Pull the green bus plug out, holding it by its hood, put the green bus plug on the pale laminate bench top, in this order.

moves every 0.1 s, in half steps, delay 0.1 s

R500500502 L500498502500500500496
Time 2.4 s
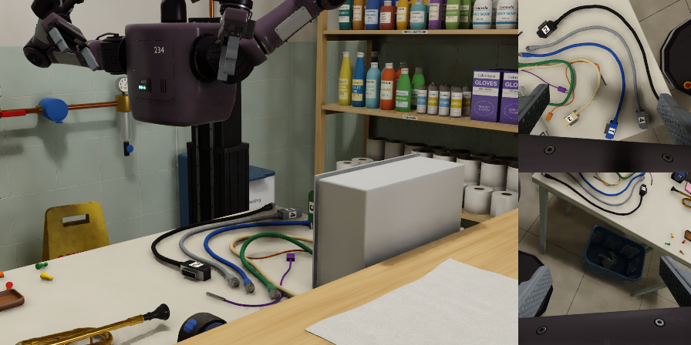C513 R383516651553565445462460417110e325512752 L478522575485597480483518597110e539471643

L506504492498494500500
L517512476498486502493
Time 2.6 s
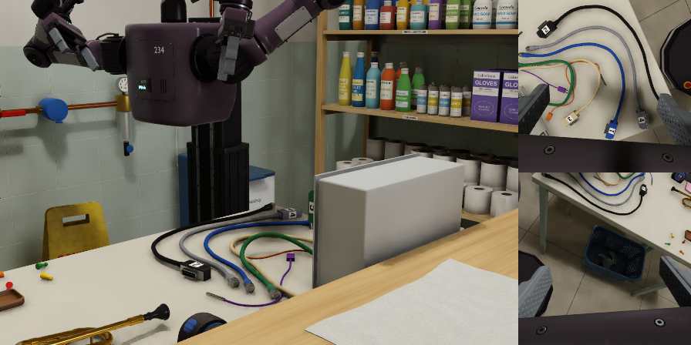C513 R382516651553565445462460417110e325512752 L478522575486597480483518597110e539471643

R502498502 L524518460497478505500
L529524448495472505493
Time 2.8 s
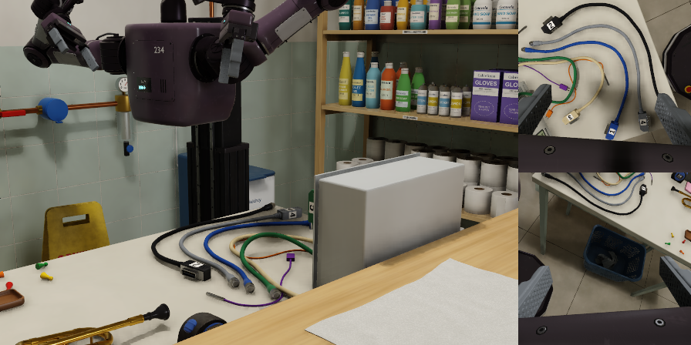C513 R382516651553565445462460417110e325512752 L480523572486596478476518595103e539471642

L532526441495468505500
L535528439495464505496
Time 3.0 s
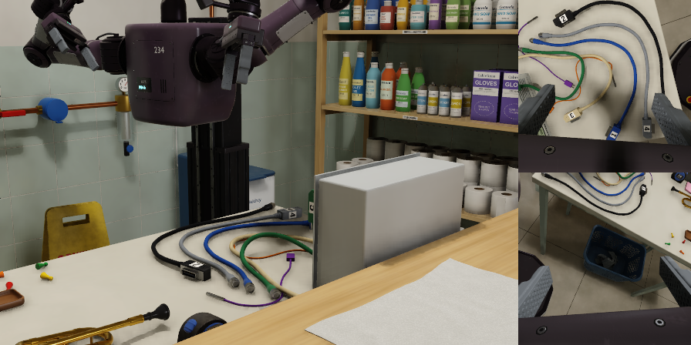C513 R383516651553565445462460417110e325512752 L483526565486596475465519592099e540473640

L536528441495464505500
L532526443493464506496
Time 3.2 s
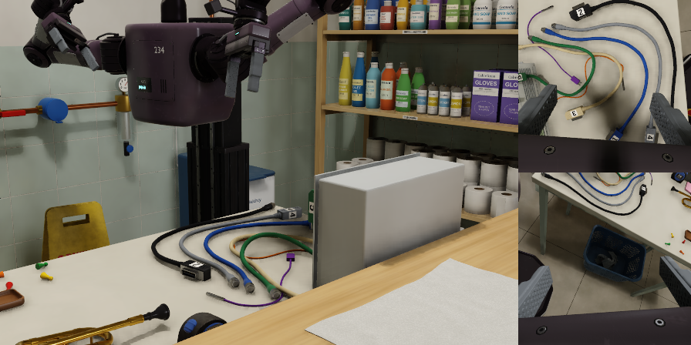C513 R383516650553565445462460417110e325512751 L487530558488595472452519586095e540474637

L533526445493464504500
L531526448495464505497
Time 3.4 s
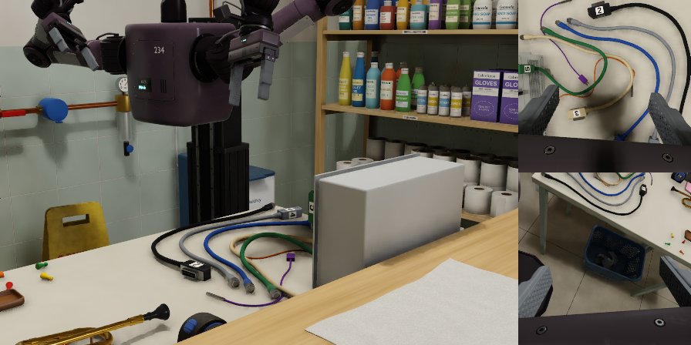C513 R383516650553565445462460417110e325512752 L491533551490594468440520577091e541475635

L530526450495464505500
L530524450493464506496
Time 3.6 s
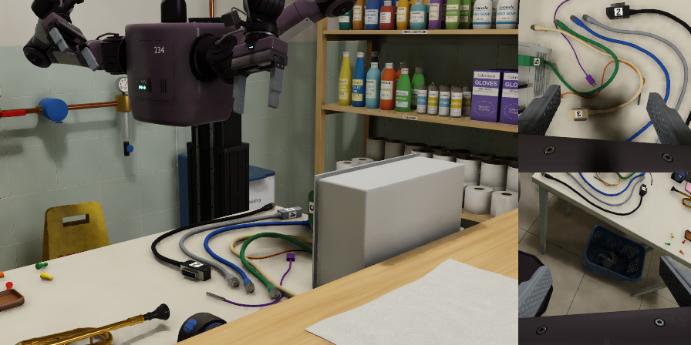C513 R383516650553565445462460417110e325512752 L494536545493594466429520568088e541476632

L529524454493464506500
L527522457495464503496
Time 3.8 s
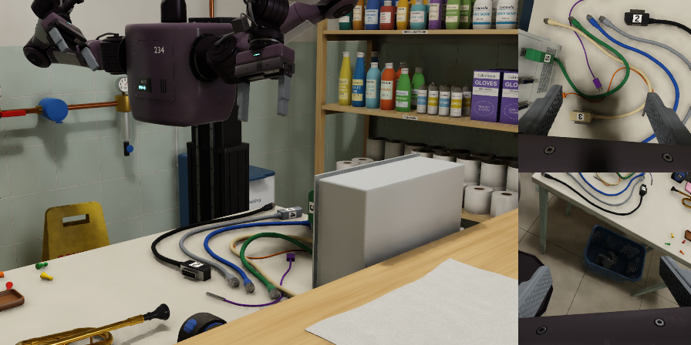C513 R383516650553565445462460417110e325512752 L498539540496593463420519557084e541477629

L526522459495464503500
L524522462493464506496e492504475
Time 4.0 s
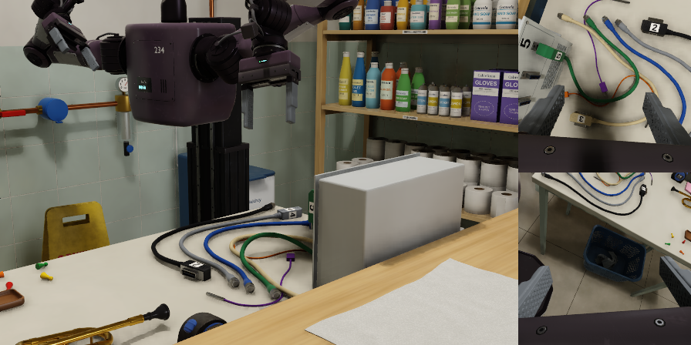C513 R383516650553565445462460417110e325512752 L501542535500592461413519545080e540478625

L523522464493464506500e491500477
L523520466495464505497e492504473
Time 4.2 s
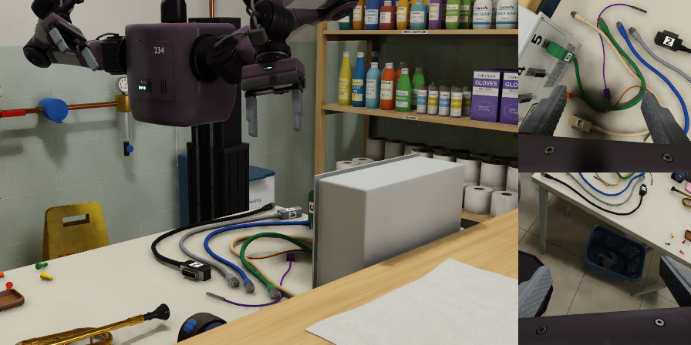C513 R383516650553565445462460417110e325512752 L503544530503591459407518532076e539478623

L521520468495464505500
L522520470493464506496
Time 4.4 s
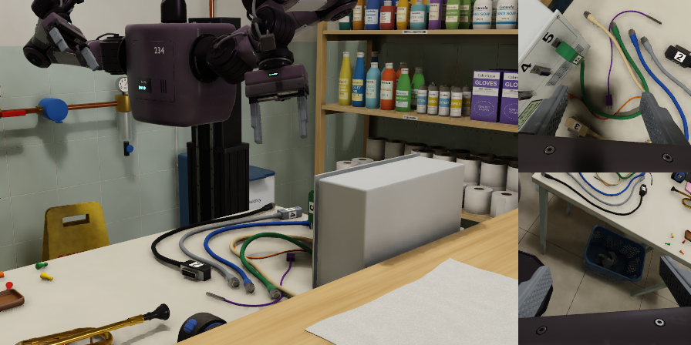C513 R383516650553565445462460417110e325512751 L506547526507591458403516518073e538479620

L520520473493464506500
L519518477495466505496
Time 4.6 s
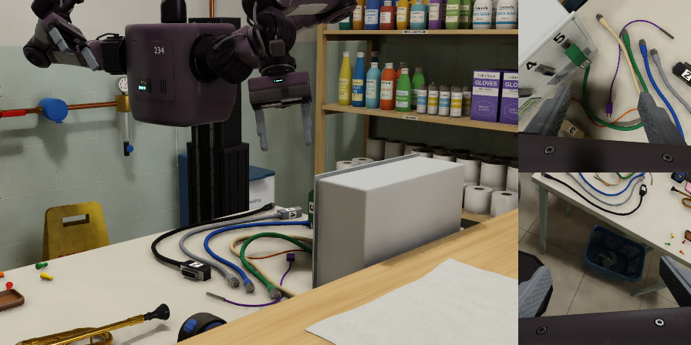C513 R383516650553565445462460417110e325512751 L508549522511590457401514504069e538480616

L518518479495466505500e485502471
L516518480495464505496e480492474
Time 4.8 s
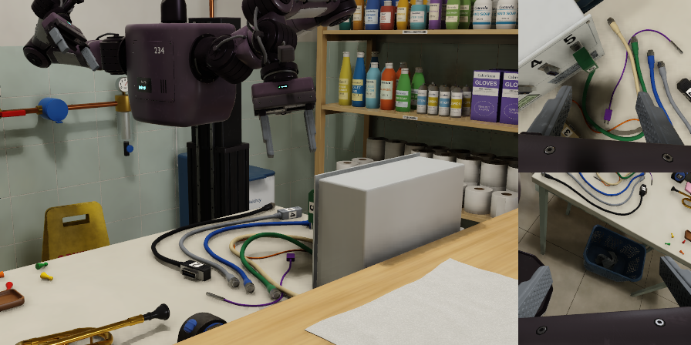C513 R383516650553565445462460417110e325512751 L510552520515589458401512490065e537482613

L516516482495464503500e481500471
L515514484495464505497
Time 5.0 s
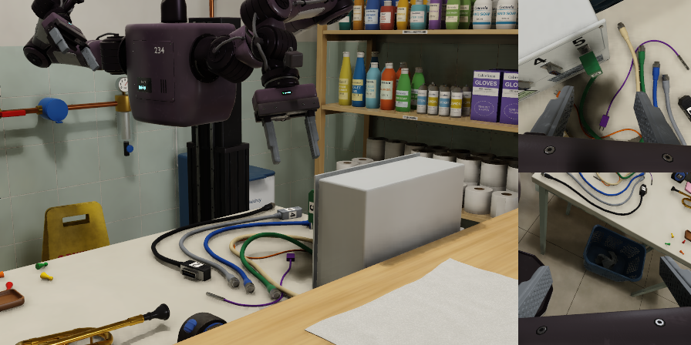C513 R383516650553565445462460417110e325512752 L512554517519589458403510476061e535481610

L513516487493464506500
L514516489493464506496e487510472
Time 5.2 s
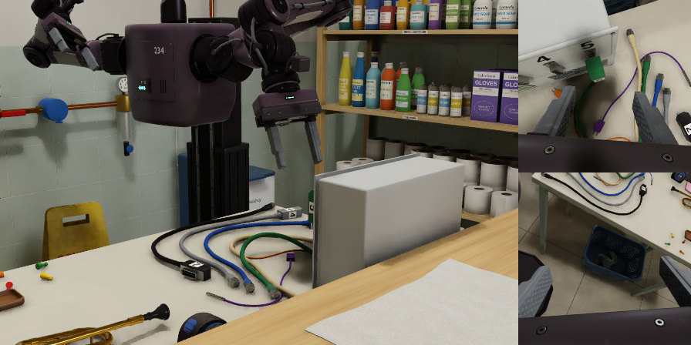C513 R383516650553565445462460417110e325512751 L514556515523589460408507462058e534482607

L513514493495466505500e480496476
L509512494495468505496e475488479
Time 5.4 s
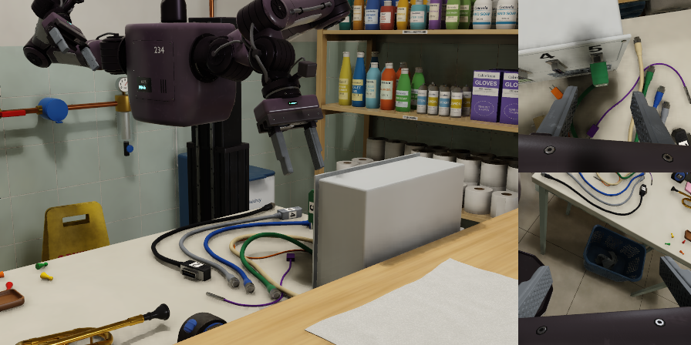C513 R383516650553565445462460417110e325512752 L515558513527588461414504450054e532483604

L505510497497474503500e477492481
L504506499497480503500
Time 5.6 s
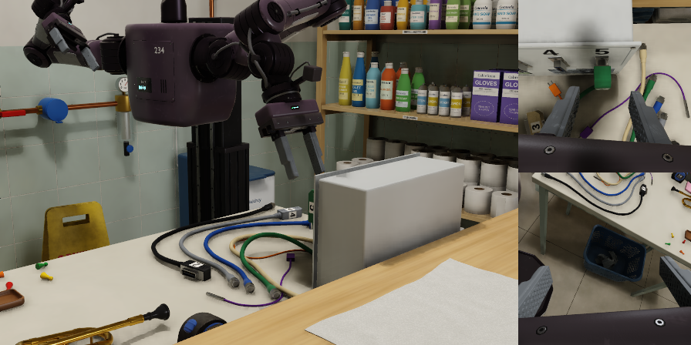C513 R383516650553565445462460417110e325512752 L516560512529588463420501440050e530482602

L502504502498486502500
hold
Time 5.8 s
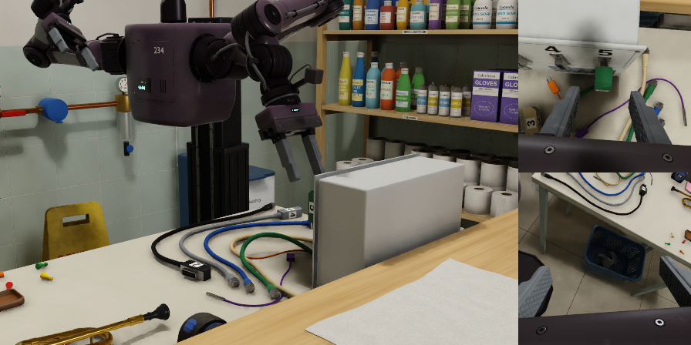C513 R383516650553565445462460417110e325512752 L517561512531588464425500434050e528482601

hold
hold
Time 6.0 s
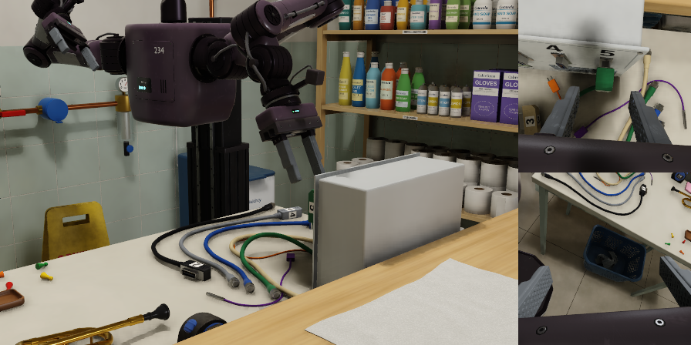C513 R383516650553565445462460417110e325512752 L517561512531588465426500433050e528482600

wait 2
L501496504
L501494506
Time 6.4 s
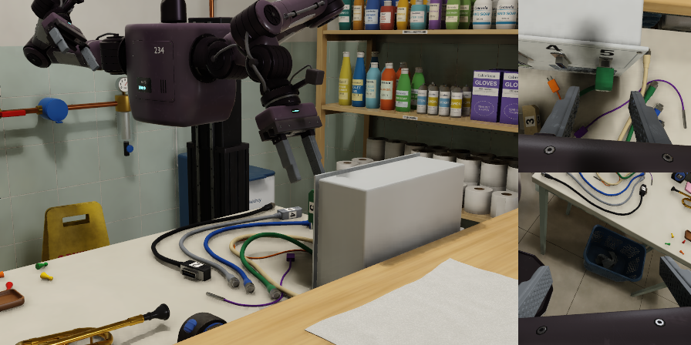C513 R383516650553565445462460417110e325512752 L517561512531588465425500433050e528482600

hold
hold
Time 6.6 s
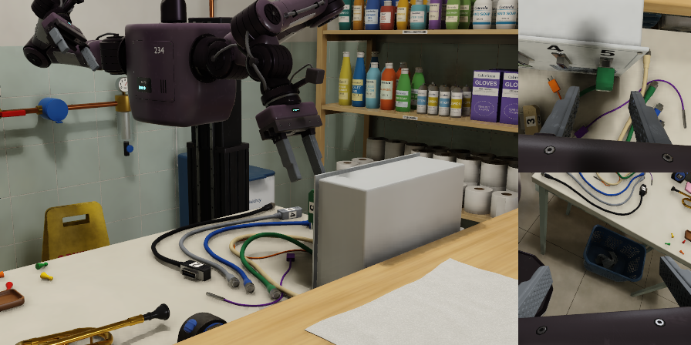C513 R383516650553565445462460417110e325512752 L517560512531588465425500433050e528482600

hold
L504518499498500500496
L509538494
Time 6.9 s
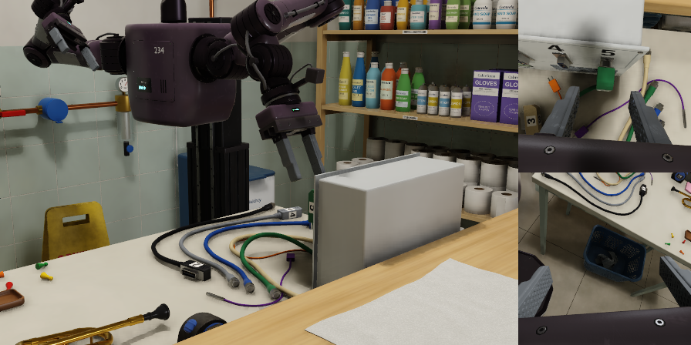C513 R383516650553565445462460417110e325512752 L517560512531588465425500433050e528482600

L514548491500498500500
L515550486
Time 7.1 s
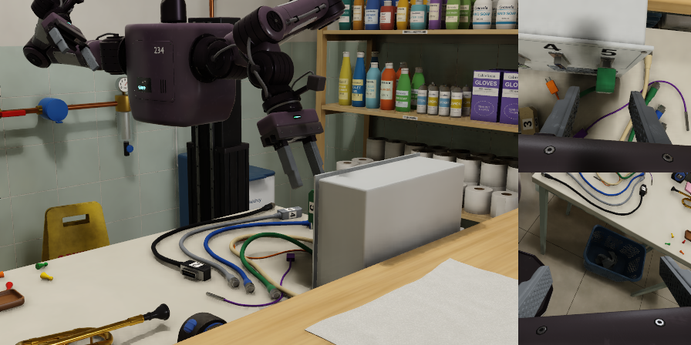C513 R383516650553565445462460417110e325512752 L518565512531588464425500433050e529484600

L513542487
L510530491500500500490
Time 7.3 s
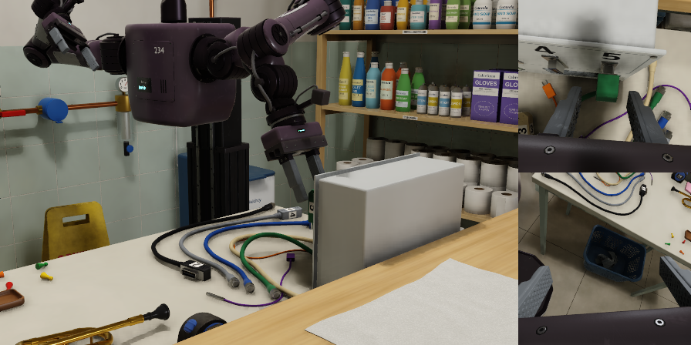C513 R383516650553565445462460417110e325512752 L520571510532588465426500433046e528487597

L507518496
L504508499
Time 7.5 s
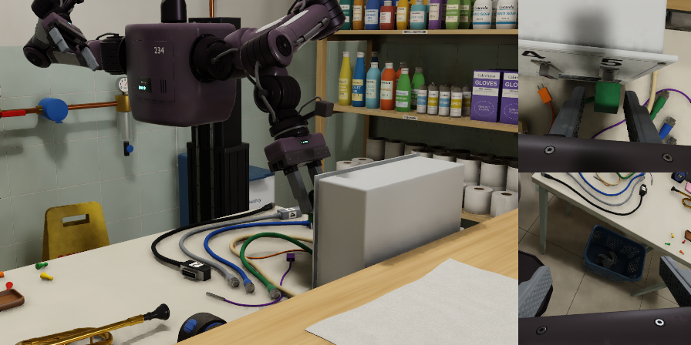C513 R383516650553565445462460417110e325512752 L521575508532588465426500433036e528490596

L502500502
hold
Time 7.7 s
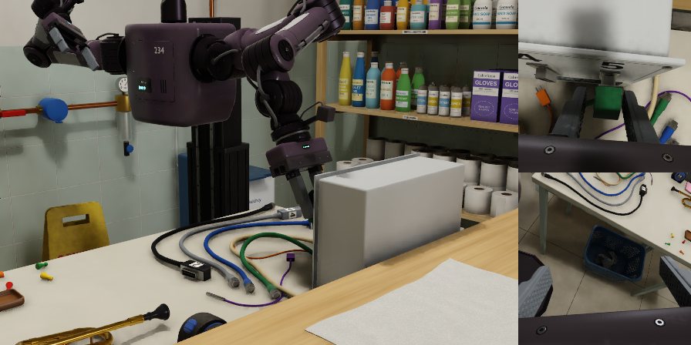C513 R383516650553565445462460417110e325512752 L521576508532588465426500433036e528490596

hold
L501498504498500500464
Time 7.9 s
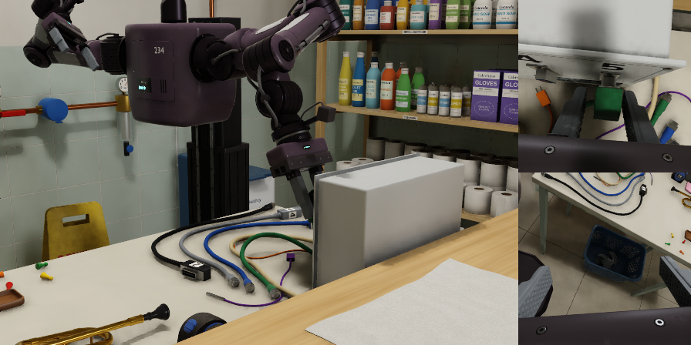C513 R383516650553565445462460417110e325512752 L521576508532588465426500433036e528490596

hold
L500498502
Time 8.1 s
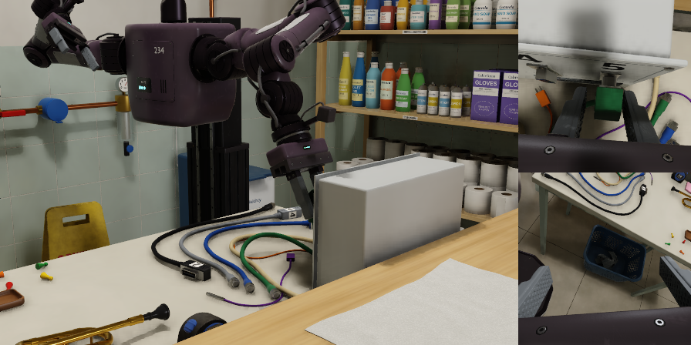C513 R383516650553565445462460417110e325512752 L522576508531588465426500433036e529490596

L498498502
hold
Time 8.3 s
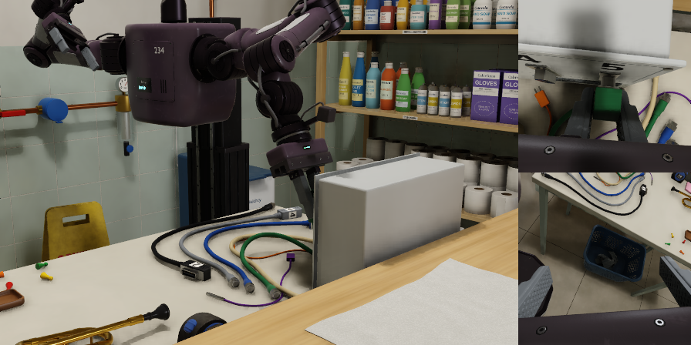C513 R383516650553565445462460417110e325512752 L521576507531588465426499433020e529490596

hold
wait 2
L496498509
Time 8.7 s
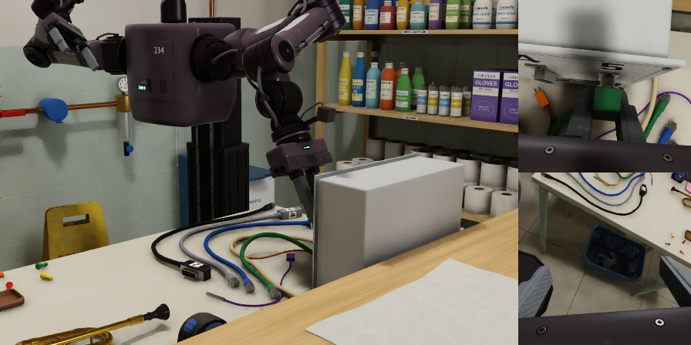C513 R383516650553565445462460417110e325512752 L521576507531588465426499433019e529490596

L491496516
L486496522
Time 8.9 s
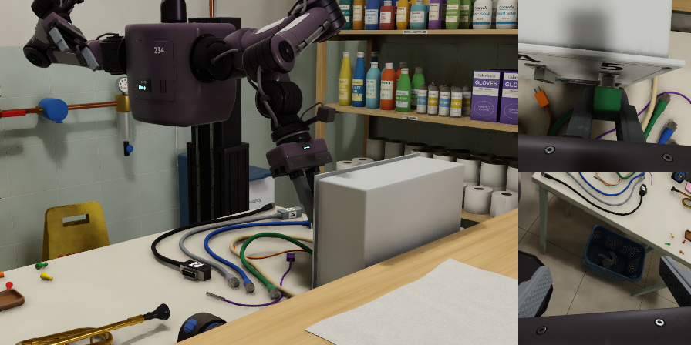C513 R383516650553565445462460417110e325512752 L521576507532588464426499433019e529490596

L480496529502500500500
L477496534
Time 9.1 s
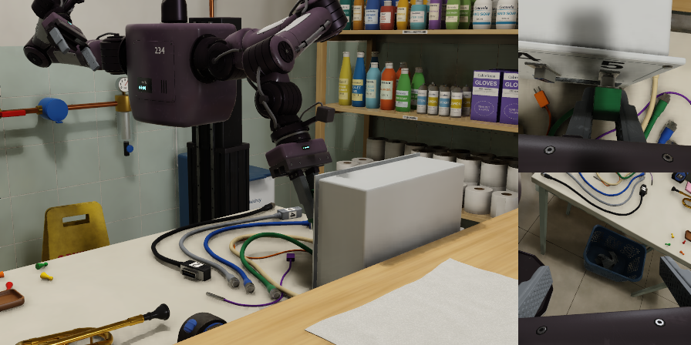C513 R383516649553565445462460417110e325512752 L521576508532588464426499433019e529490597

L477496534
hold
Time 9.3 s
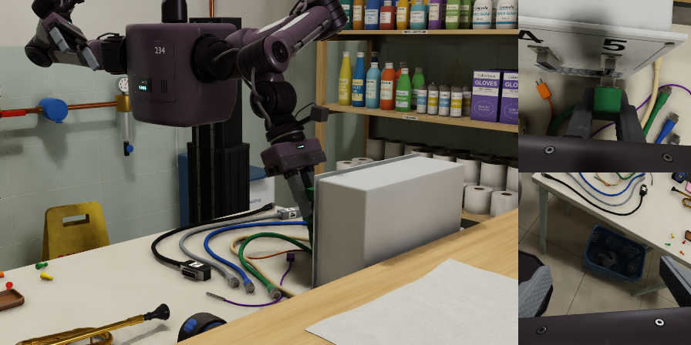C513 R383516650553565445462460417110e325512753 L518576511532588465426500433019e529489597

L500502502
hold
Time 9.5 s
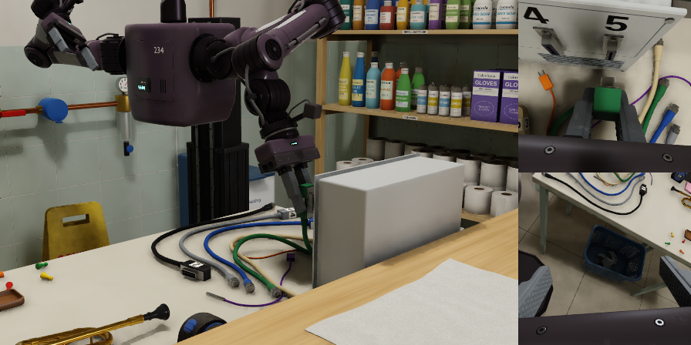C513 R382516651553565445462460417110e325512752 L517575513532588464426500433019e529489597

L500498502
R499498506
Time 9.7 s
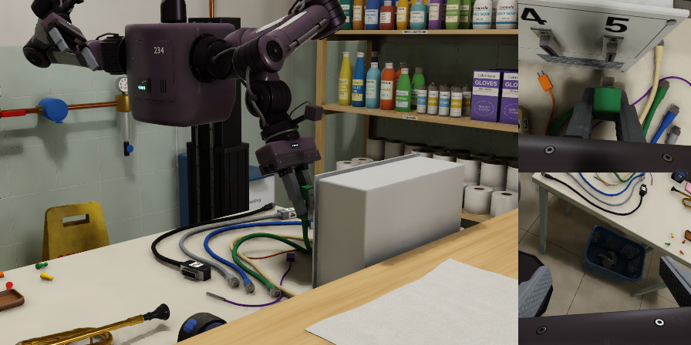C513 R383516650553565445462460417110e324512751 L517576513532588465426500433019e529489597

hold
L498486511503498505500
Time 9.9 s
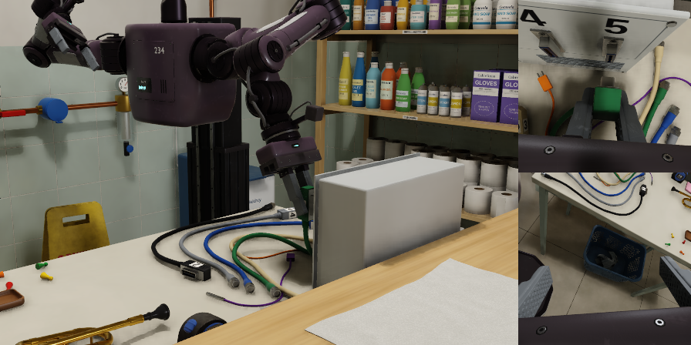C513 R383516650553565445462460417110e325512752 L517576513532588465426500433019e529489597

L496474517511496512500
L494466528516492517500e496478509
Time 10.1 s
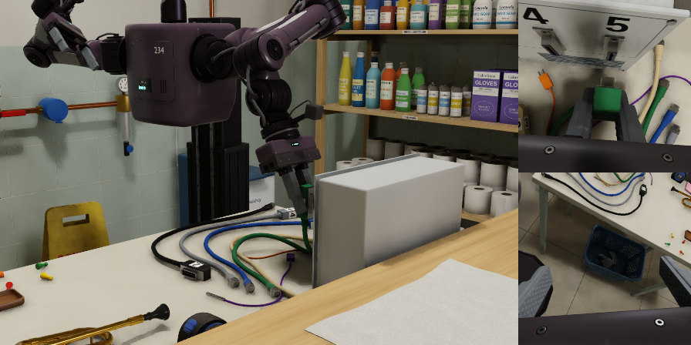C513 R383516651553565445462460417110e325512752 L517575513531589466426500432019e529489598

L490460537519490520500e492466512
R499500504 L490458545520490524500e493464516
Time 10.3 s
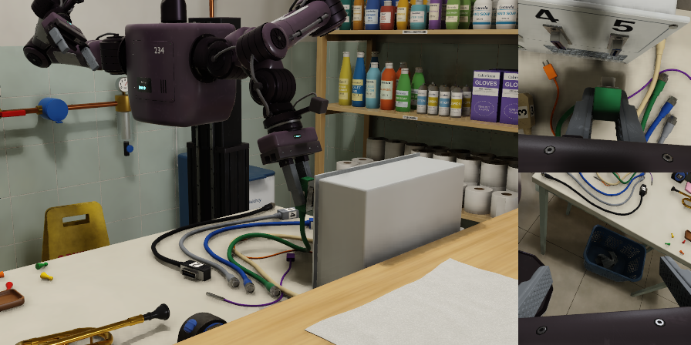C513 R383516650553565445462460417110e325512752 L516572516526593472428499430019e529486599

L491460549520488526500e496466519
L493468551521488528500e496472519
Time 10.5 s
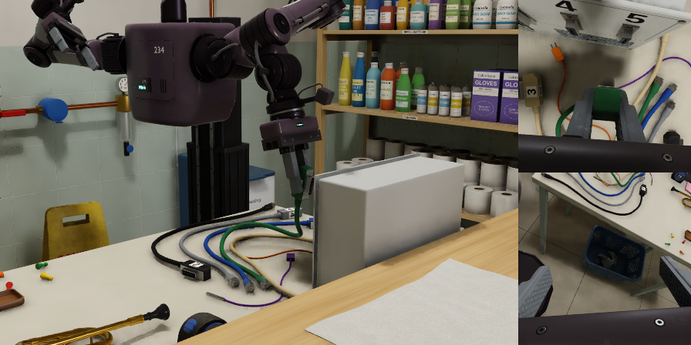C513 R383516650553565445462460417110e325512752 L515568520518596480431498427019e529482601

L495476550521488528500e499476521
L496482552519488529500e505482521
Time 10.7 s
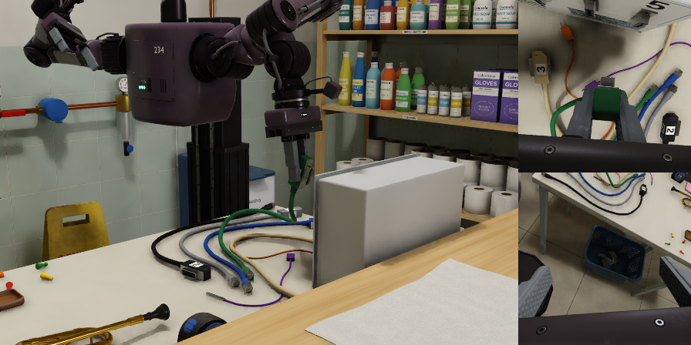C513 R383516651553565445462460417110e325512752 L514564526509599488435497424019e529479604

L494488555517486529500e510486526
L497496558517486529500e516496527
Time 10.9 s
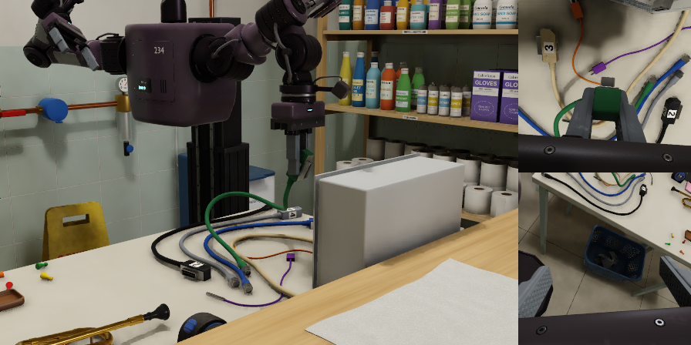C513 R383516650553565445462460417110e325512752 L513562531498600496439495421019e530477607

L499502560517486529500
L497510558515486529500
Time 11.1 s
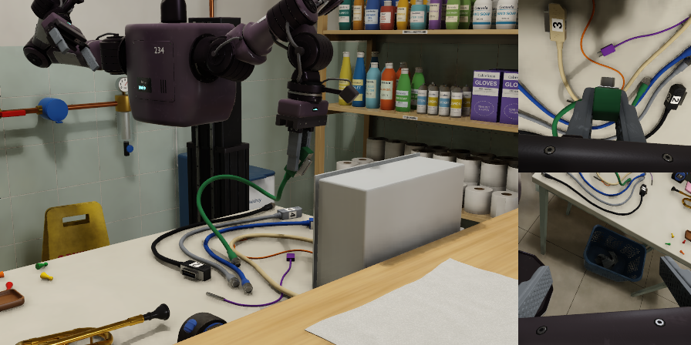C513 R383516650553565445462460417110e325512752 L513562537487599501445494417019e532476610

L497518558513486530500
L499526558511486528500
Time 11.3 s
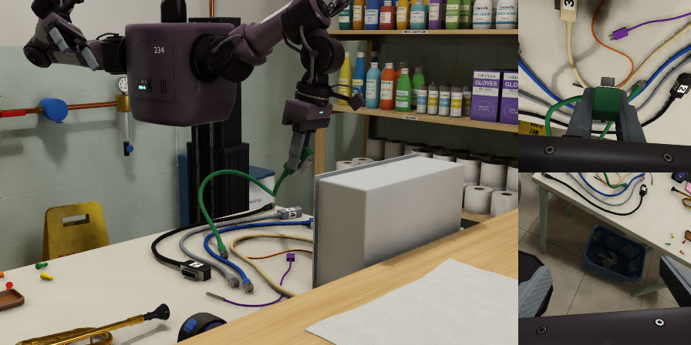C513 R383516651553565445462460417110e325512752 L513563544476597506450493414019e535478614

L501532559511484528500
L501542557509482531500
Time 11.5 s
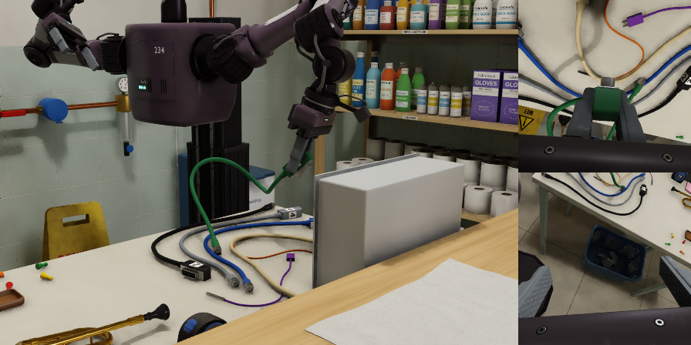C513 R383516650553565445462460417110e325512752 L513566550465593508456491411019e540481619

L500550555509482531500
L499560551507482529500
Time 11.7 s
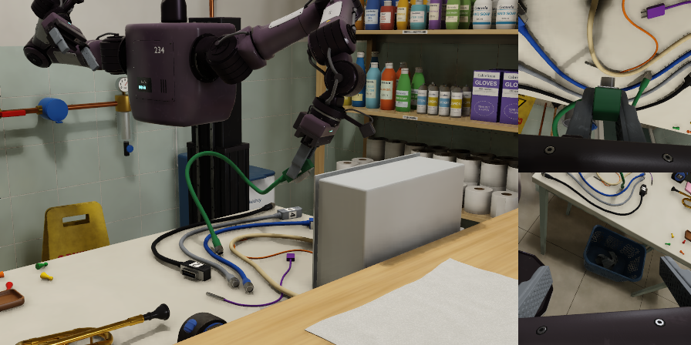C513 R383516650553565445462460417110e325512752 L513571556454588508464490407019e543485625

L501570547505482530500
L501574539504482528500
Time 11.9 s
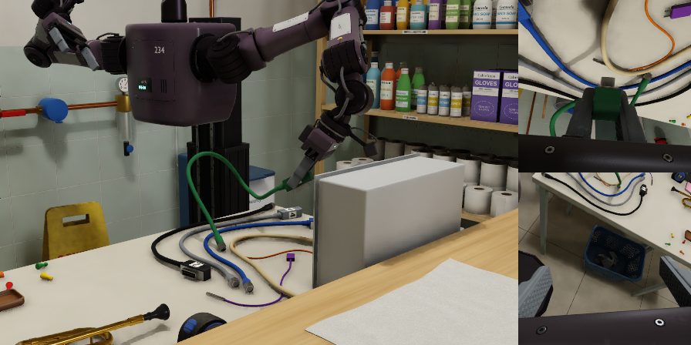C513 R383516651553565445462460417110e325512752 L513578562443582507472489405019e547489629

L501574531503482524500
L501566522502486516500
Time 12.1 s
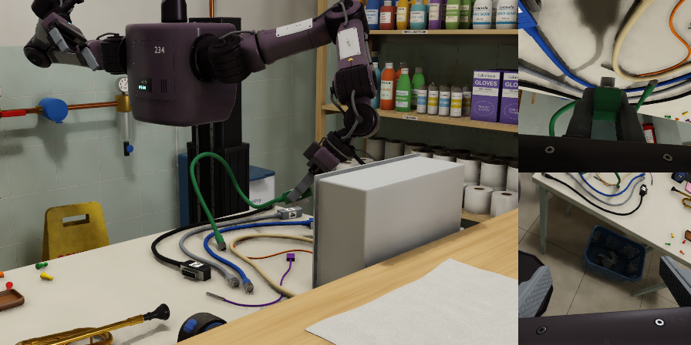C513 R383516651553565445462460417110e325512752 L513587566434575504480488403019e549495632

L502556516500492508500
L500540510
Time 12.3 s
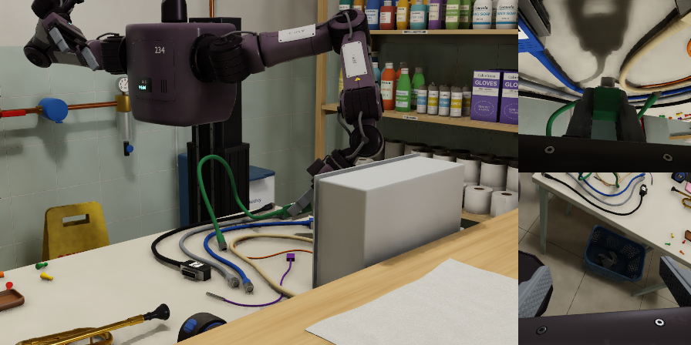C513 R383516650553565445462460417110e325512752 L513595568429570501486487402019e550500633

L501522506
L501510504
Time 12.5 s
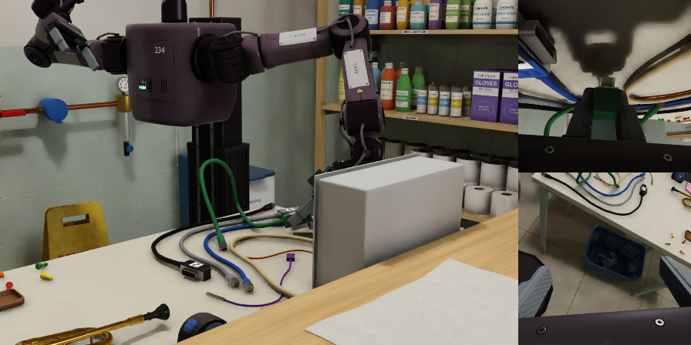C513 R383516650553565445462460417110e325512752 L513600569428569500487487402019e551502633

hold
hold
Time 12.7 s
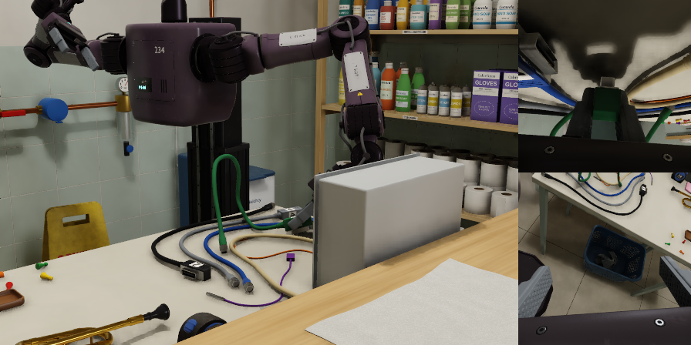C513 R383516650553565445462460417110e325512752 L513601569428569500487487402019e551502632

hold
hold
